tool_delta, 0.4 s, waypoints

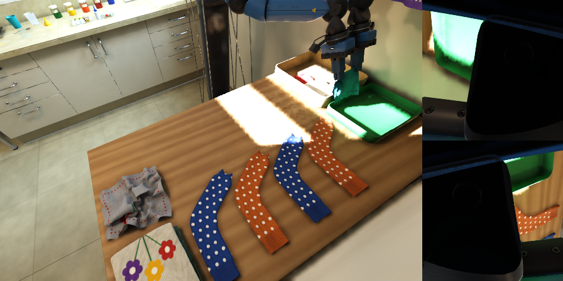R 442 460 658, 27 89 -38, 42 -46 -78, 2. L 524 460 701, 16 89 -43, -42 46 78, 2. Base. Camera 601, -7 77 63, 100 8 0

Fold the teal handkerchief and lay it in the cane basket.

R501455503495500500498 L499545503505500500498 B500500500
